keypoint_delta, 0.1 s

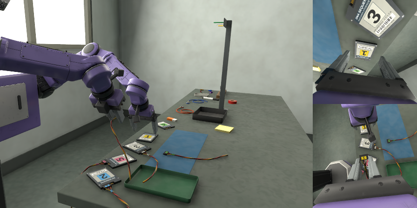R -129 243 782, 20 80 56, 94 -1 -33, 23. L -40 354 986, 13 91 40, -95 0 32, 87. Camera 409, 1 24 97, 100 -3 0

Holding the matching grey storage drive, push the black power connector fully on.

R500500500522500493479500508 L503521502500500501500500501
